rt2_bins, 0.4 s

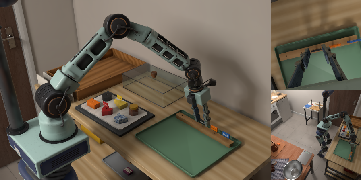R 605 -241 68, 24 -3 -97, -1 -100 2, 43. Base. Camera -410 -1037 947, 55 68 -49, 76 -65 -5

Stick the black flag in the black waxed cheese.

0 128 128 128 128 128 128 201 128 128 128
